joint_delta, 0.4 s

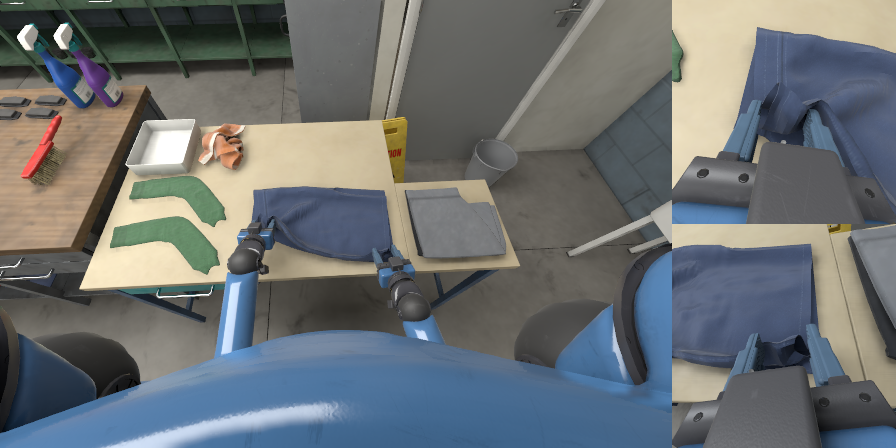R joints -8 -35 114 -2 -18 3, 405 -174 845, 88 11 -47, 12 -99 0, 50. L joints -2 -15 108 0 -39 0, 521 204 851, 81 -2 -59, -3 -100 0, 50. Torso joints 699. Base. Camera 95 -4 1606, 48 -3 -88, -6 -100 0

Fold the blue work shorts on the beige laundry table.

R497458536489506512500 L498462559498479503500 B500500500
